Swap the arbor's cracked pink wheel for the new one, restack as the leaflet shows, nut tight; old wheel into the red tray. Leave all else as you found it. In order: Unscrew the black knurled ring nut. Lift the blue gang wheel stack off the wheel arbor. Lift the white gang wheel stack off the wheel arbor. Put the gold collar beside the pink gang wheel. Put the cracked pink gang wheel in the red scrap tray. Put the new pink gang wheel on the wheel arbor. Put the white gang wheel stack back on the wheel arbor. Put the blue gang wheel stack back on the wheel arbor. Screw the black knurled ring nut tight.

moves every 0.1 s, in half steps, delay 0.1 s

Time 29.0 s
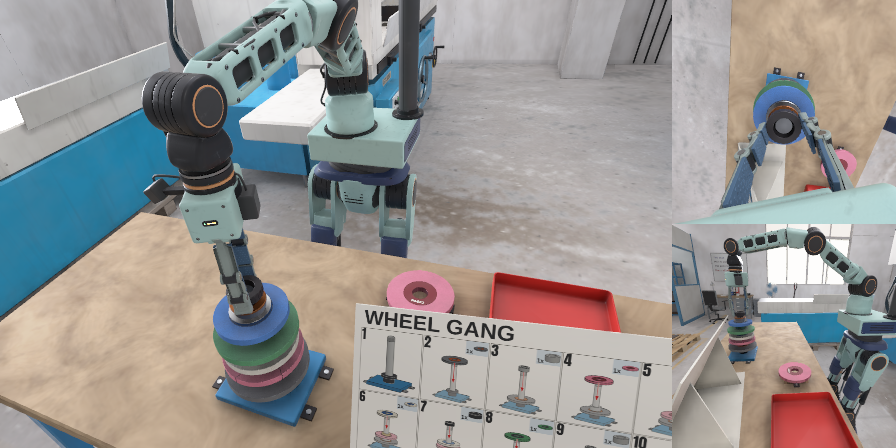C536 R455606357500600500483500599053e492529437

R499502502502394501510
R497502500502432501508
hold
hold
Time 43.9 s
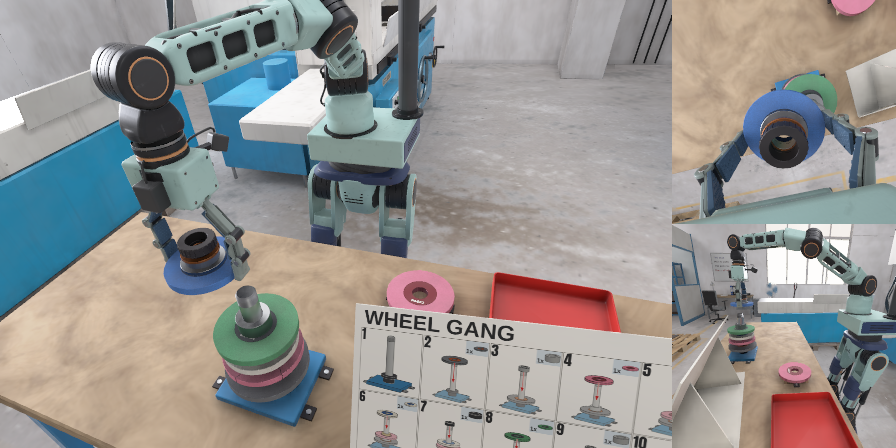C536 R439600364500600500590500456118e492532435

R450536526499568502500
R451546524499566502500
R451560524500568500500
R450572526500570500500e486538483
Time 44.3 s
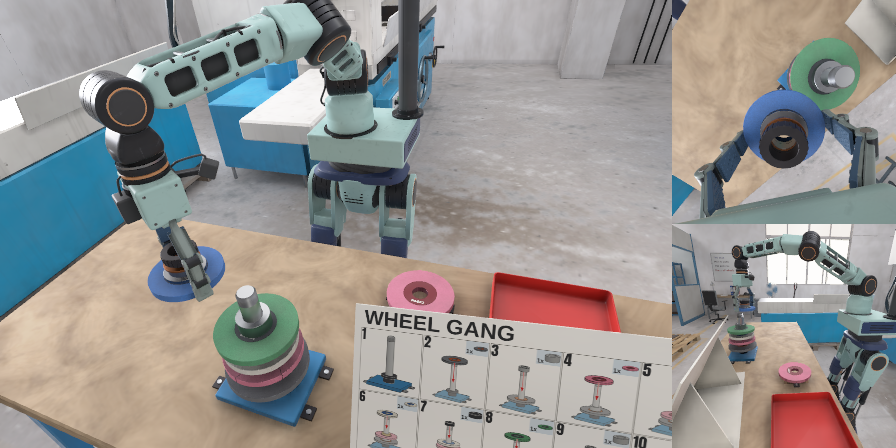C536 R428610369500600500556500417118e489534434

R451584524500568500500
R455590522499566502500
R459590520499564502500
R462590520499562502500
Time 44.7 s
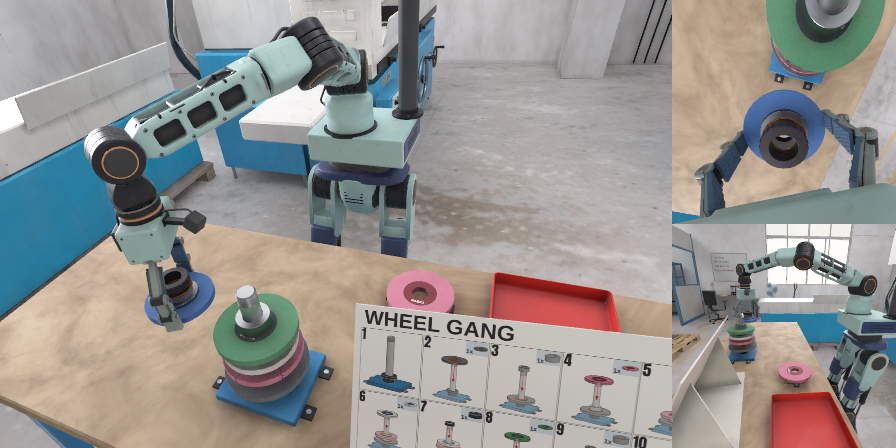C536 R418629374500600500507500400118e485543431

R463592519500562500500
R463592519500564500500e476566488
R470582514499566502500e481562489
R481570510499562502500
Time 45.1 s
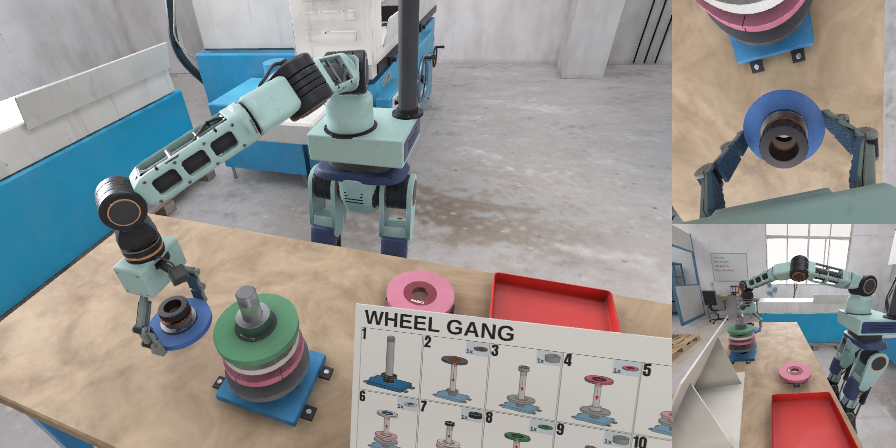C536 R410651378501600501460501408118e479556428

R489560507499538502500
R495550503
R499534502
R502518501
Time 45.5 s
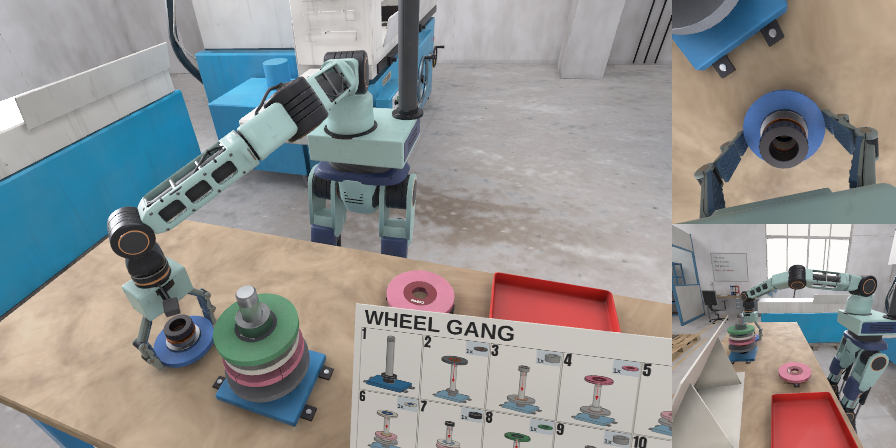C536 R408664379500600500440500420118e476566427

R500502500
hold
hold
R500496500
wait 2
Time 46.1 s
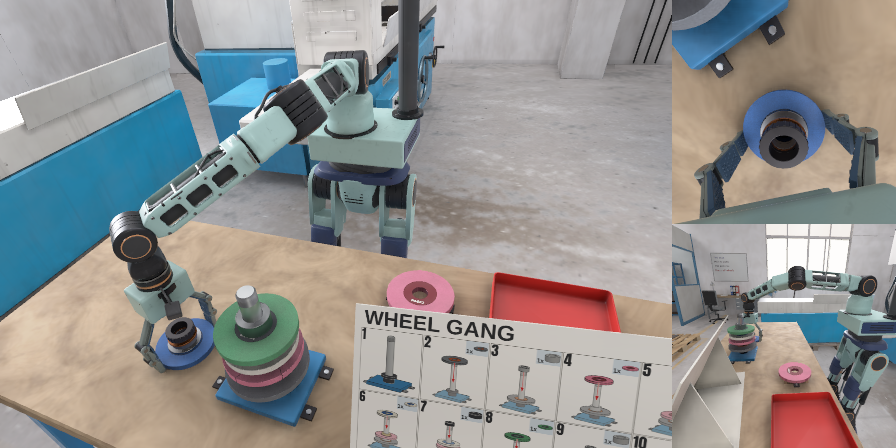C536 R408666379500600500440500420118e475567427

hold
R500494500
hold
hold
hold
R500500500500500500516
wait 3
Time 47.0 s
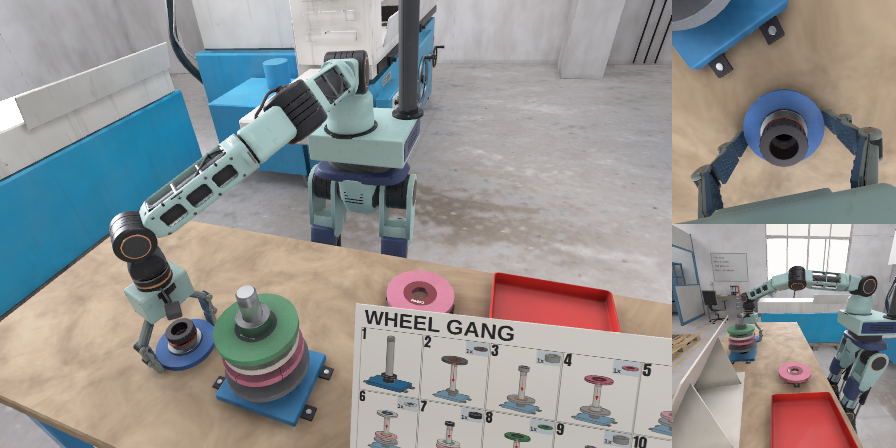C536 R408665379500600500440500420127e475567427

R502498501
R502488501
R500474500
R500460500
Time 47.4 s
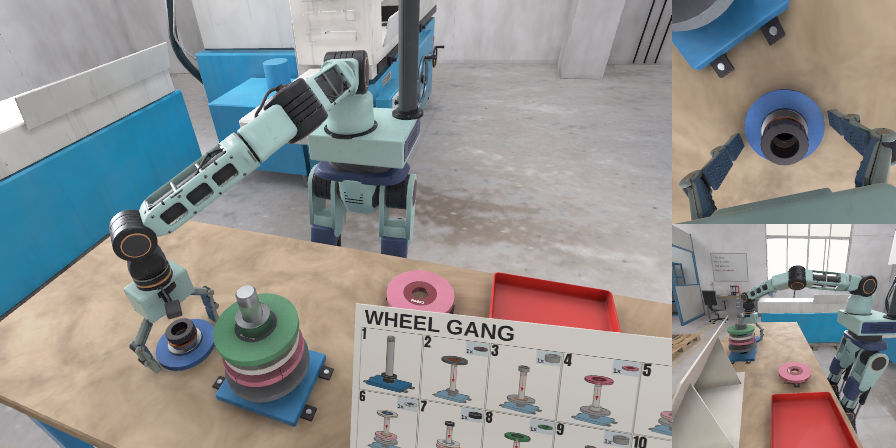C536 R408665379500600500440500420134e475566427

R503454500498502499504
R510464498490506494500
R515476497479508485500
R521480497471510475500
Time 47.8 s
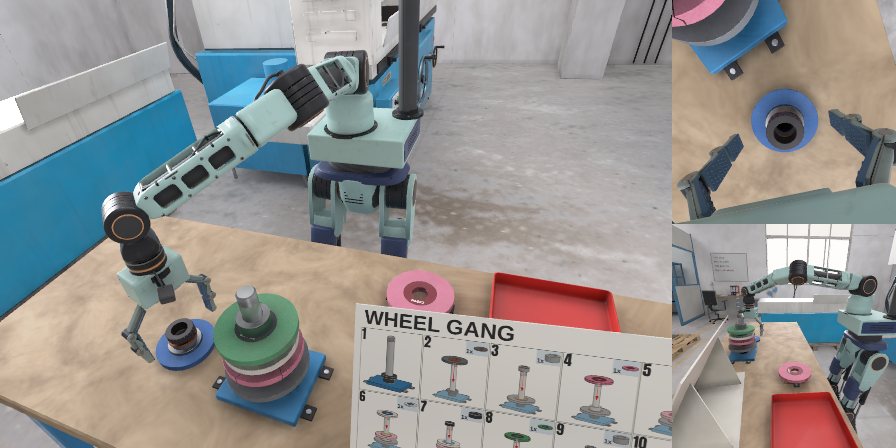C536 R409656379502600497439499421138e477559428

R528478495465514470500e478450520
R538476493462516471500
R547474490462514471500
R554472488461514469500
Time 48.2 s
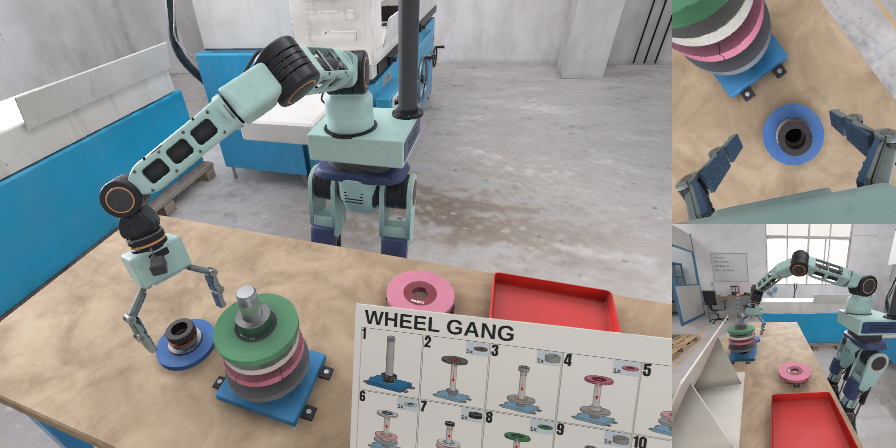C536 R413652378517595475432493427138e473548432

R560470488462514471500
R564470489463514469500e486464522
R568470487462514468500e483476520
R562474489462514468500e475486518
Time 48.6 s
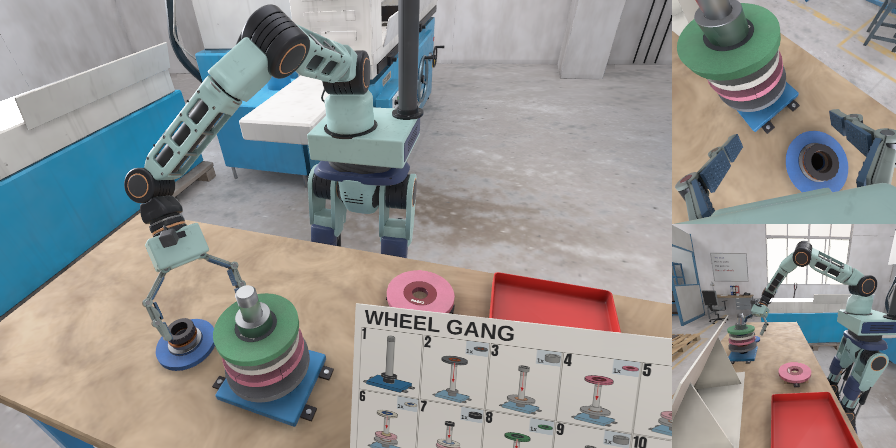C536 R428645375533576444421490439138e470538437

R555476491462514468500e469498515
R549478492461514469500
R546480492462512471500
R542480491465512473500
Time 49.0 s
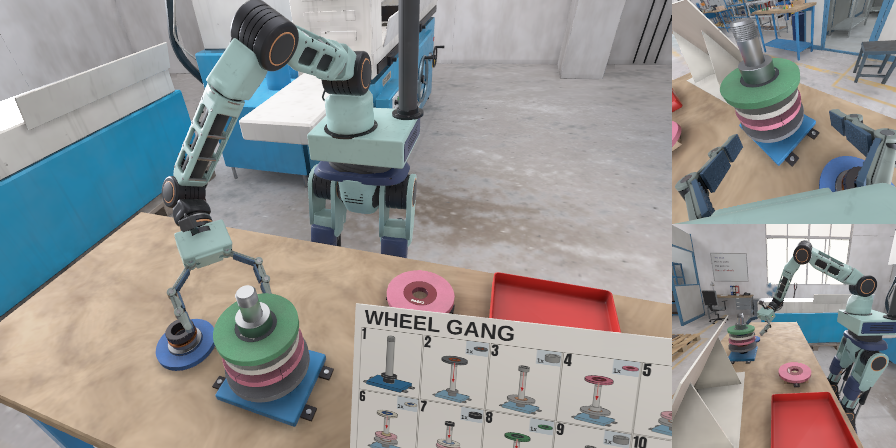C536 R440639373540547421413493452138e464536441

R538482493468510476500
R528488495477508481500
R517492499485504487500
R508496499
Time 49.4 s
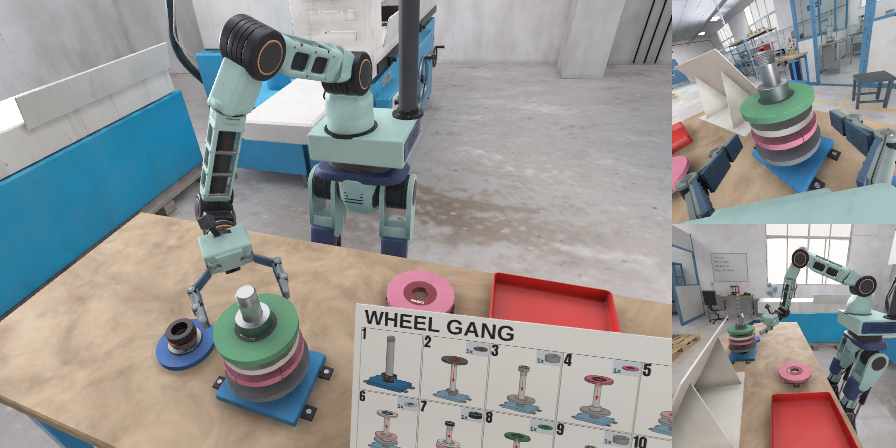C536 R448635372538521410408499460138e458541442

hold
hold
R502500501500500500500
hold
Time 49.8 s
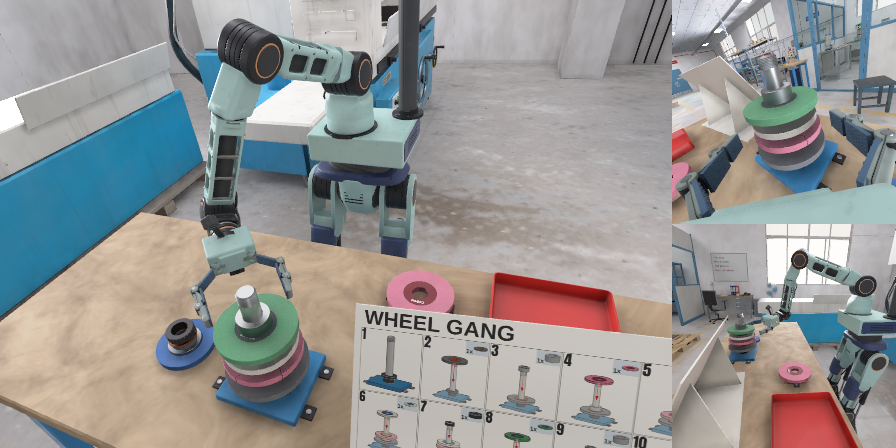C536 R449635371539518409408500461138e457542442

R500500500
hold
hold
R506504487
R512510473501500498500
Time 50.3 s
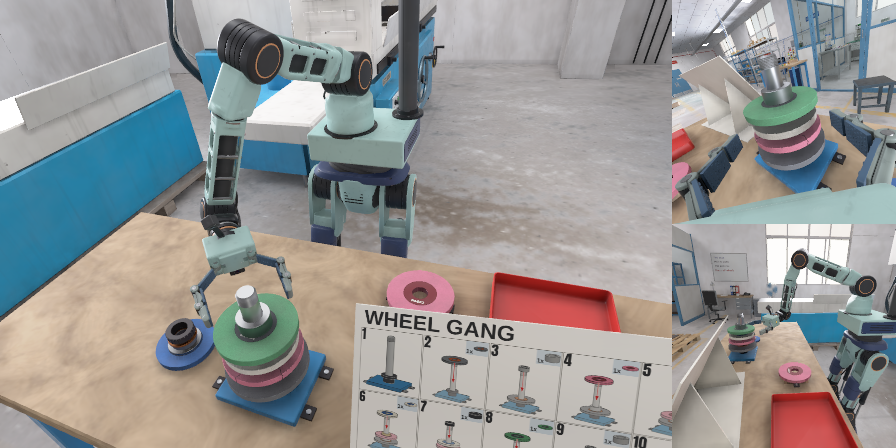C536 R449635372538517409408500461138e457542442

R519514459e517516483
R519512453
R520508451
R518504457
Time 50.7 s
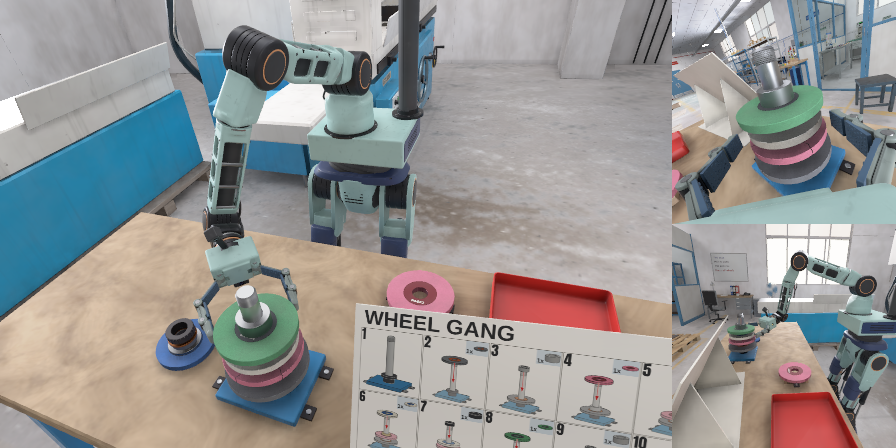C536 R453637364539518410408501461138e460545439

R515502463
R513500472
R507500485
hold
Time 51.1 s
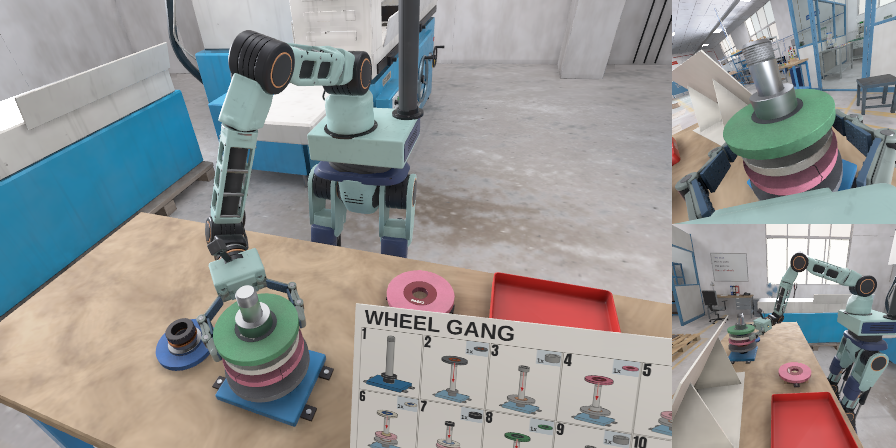C536 R456638356539518410408501461138e463546437

hold
R500500500500500500460
R500500500500500500460
R500500500500500500460
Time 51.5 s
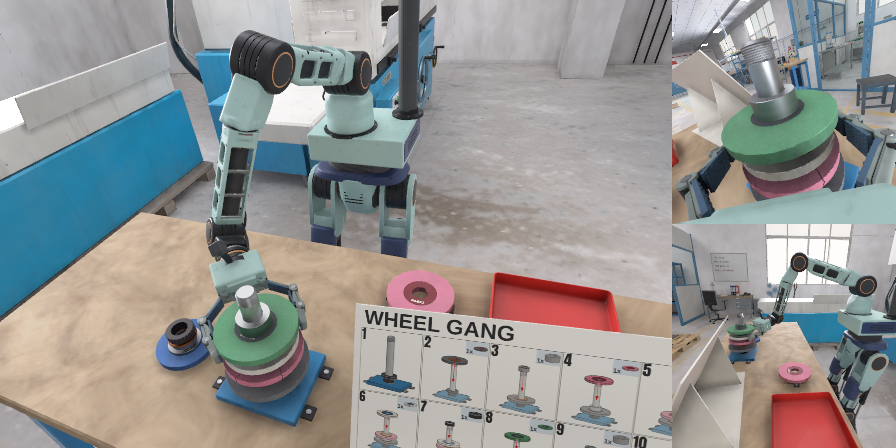C536 R456638355539518409408501461137e463546437

R500500500500500500460
R500500500500500500490
R500500500500500500490
R500498500500500500490
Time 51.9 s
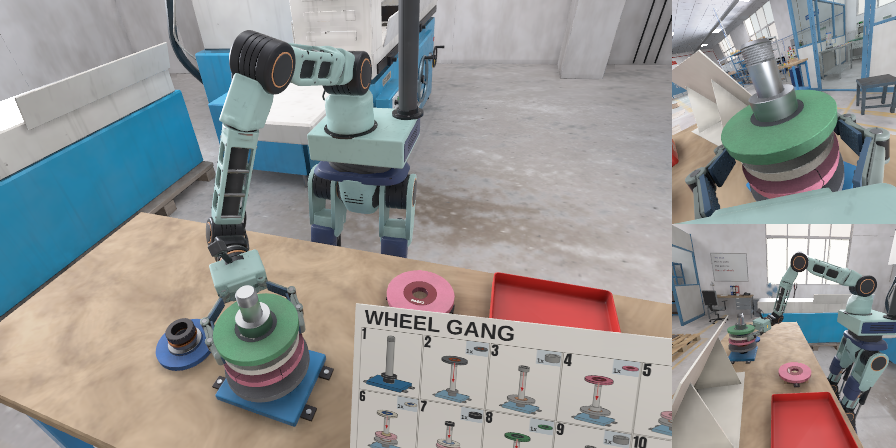C536 R456638355538518409408501461128e463546437

R500492500
R500484500
R500464500
R500440500498500499500e517456511
